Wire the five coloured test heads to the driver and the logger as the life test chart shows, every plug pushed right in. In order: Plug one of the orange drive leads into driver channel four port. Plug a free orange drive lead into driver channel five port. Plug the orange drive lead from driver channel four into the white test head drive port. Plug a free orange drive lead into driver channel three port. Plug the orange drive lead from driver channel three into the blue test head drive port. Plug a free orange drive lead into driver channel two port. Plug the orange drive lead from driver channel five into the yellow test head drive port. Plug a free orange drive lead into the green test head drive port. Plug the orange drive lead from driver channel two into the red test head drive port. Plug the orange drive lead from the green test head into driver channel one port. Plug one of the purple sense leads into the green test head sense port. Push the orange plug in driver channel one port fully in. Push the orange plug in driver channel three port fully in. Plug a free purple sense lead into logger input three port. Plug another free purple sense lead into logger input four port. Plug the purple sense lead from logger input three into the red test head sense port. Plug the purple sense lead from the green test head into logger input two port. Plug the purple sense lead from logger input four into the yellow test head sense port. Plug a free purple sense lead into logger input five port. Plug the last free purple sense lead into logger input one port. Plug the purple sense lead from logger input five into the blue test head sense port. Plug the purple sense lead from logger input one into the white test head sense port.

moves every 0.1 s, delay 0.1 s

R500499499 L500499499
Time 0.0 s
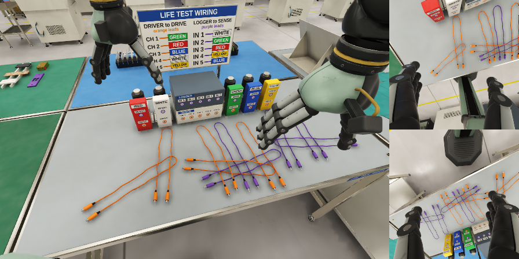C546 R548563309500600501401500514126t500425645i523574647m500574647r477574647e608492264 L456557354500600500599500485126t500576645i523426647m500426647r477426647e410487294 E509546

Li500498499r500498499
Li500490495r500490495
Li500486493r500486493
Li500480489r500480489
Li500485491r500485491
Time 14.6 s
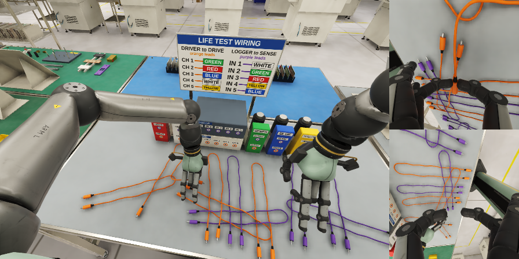C546 R559610307480597489503489401023t500479629i523603629m500520631r477603629e627519266 L500661335512594468529527592005t500514629i523421645m500491630r477422645e429563332 E509546

L522501513497467500500
L522502513498467499500
L521502514498467499500
L521502514497468499500
L521502515497467498500
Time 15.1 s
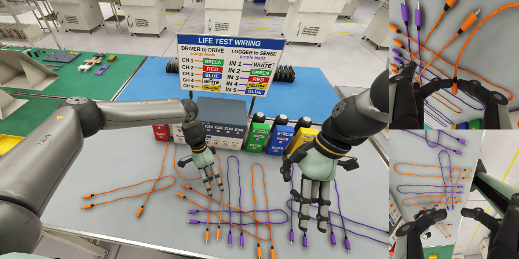C546 R559610307480597489503489401023t500479629i523603629m500520631r477603629e627519266 L513662344531592476470533590005t500514629i523422645m500491630r477422645e428571331 E509546

L521503515498467498500
L519503515499468498500
L518504516499468497500
L517505519499468497500
L515506524499469497500
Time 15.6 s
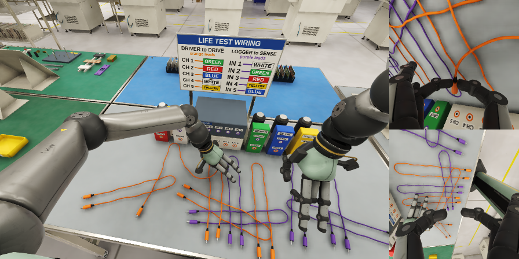C546 R559610307480597489503489401023t500479629i523603629m500520631r477603629e627519267 L525664354543590496425539554005t500514629i523422645m500491630r477422645e427581328 E509546

L512507528500471497500
L509507530500479498500
L507504528500490499500
L505501521501496499500t500486490i500501500m500523484r500501501
L502499513t500487491i500502500m500521486
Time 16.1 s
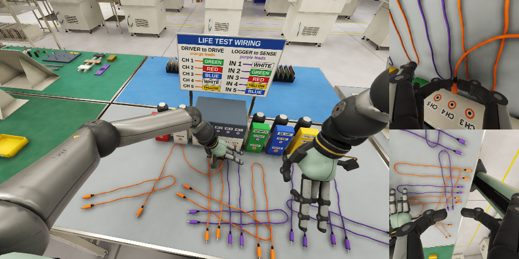C546 R559610307480597489503489401023t500479629i523603629m500520631r477603629e627519266 L531668370545589511412542521005t500514629i523422645m500491630r477422645e434586327 E509546

L500498505t500489492m500518488
Lt500492495i500502501m500513493r500502501
Lt500493495i500500501m500512493r500501500
Li500499500
Lm500512493r500499499
hold
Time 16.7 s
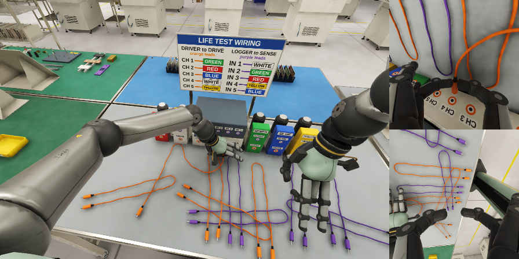C546 R559610307480597489503489401023t500479629i523603629m500520631r477603629e627519266 L531667372545588512412542521006t500514629i523423646m500491631r477424646e436586327 E509546

hold
L501499503498499501500
L504498507496499501500
L506497510496499501500
L504498511497499500500
L502498509
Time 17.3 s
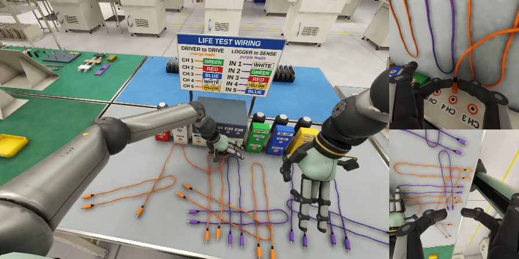C546 R559610307480597489503489401023t500479629i523603629m500520631r477603629e627519267 L533667375544589508411542518006t500514629i523423645m500491631r477423645e442584328 E509546

L500498508500500500500
L499499506
L500499504
L500498504
L499498504
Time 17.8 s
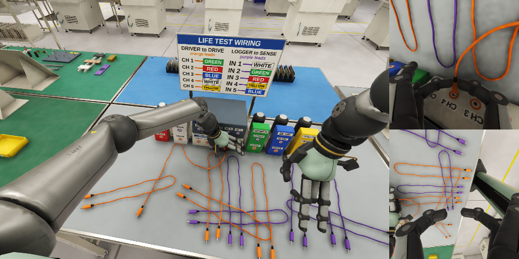C546 R559610307480597489503489401023t500479629i523603629m500520631r477603629e627519266 L534667379544589507411542518006t500514629i523423645m500491631r477423645e447583328 E509546

L499498505502503500500t500491495m500513492
L499498507503506501500t500490494m500516490
L500497508503505501500t500488493m500518489
L500497509t500487491m500520486
R499500500 L500497508t500485490m500522484
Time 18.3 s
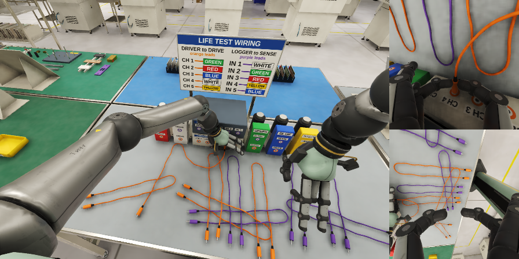C546 R559610307480597489503489401023t500479629i523603629m500520631r477603629e627519267 L534667382543590507412541524006t500514629i523423645m500491631r477423645e450581328 E509546

L500497507t500484489m500524482
hold
hold
L499497504
L499497501
